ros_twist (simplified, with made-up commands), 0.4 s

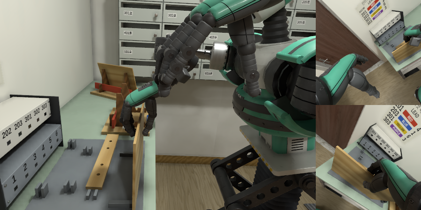R 428 95 164, 0 0 -100, 99 12 0, 18, tips 15 31 125, 21 64 125, 4 63 126, -13 65 121, -28 66 110. L 315 344 355, -1 0 -100, -100 -1 1, 96, tips 15 12 123, 21 -106 124, 4 -106 125, -13 -107 122, -28 -104 102. Base. Camera 382 631 423, 0 -95 -32, -100 -2 5

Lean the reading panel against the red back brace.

right_twist: {linear: {x: 0.000, y: 0.000, z: 0.000}, angular: {x: 0.00, y: 0.00, z: 0.00}}
right_gripper: {position: 0.003}
right_thumb: {thumb_x: 0.000, thumb_y: 0.013, thumb_z: 0.000}
right_index: {index_x: 0.000, index_y: -0.015, index_z: 0.000}
right_middle: {middle_x: 0.000, middle_y: -0.019, middle_z: 0.000}
right_ring: {ring_x: 0.000, ring_y: -0.012, ring_z: 0.000}
right_little: {little_x: 0.000, little_y: -0.018, little_z: -0.001}
left_twist: {linear: {x: 0.000, y: 0.000, z: 0.000}, angular: {x: 0.00, y: 0.00, z: 0.00}}
left_gripper: {position: 0.096}
left_thumb: {thumb_x: 0.000, thumb_y: 0.000, thumb_z: 0.000}
left_index: {index_x: 0.000, index_y: 0.000, index_z: 0.000}
left_middle: {middle_x: 0.000, middle_y: 0.000, middle_z: 0.000}
left_ring: {ring_x: 0.000, ring_y: 0.000, ring_z: 0.000}
left_little: {little_x: 0.000, little_y: 0.000, little_z: 0.000}
cmd_vel: {linear: {x: 0.000, y: 0.000}, angular: {z: 0.000}}
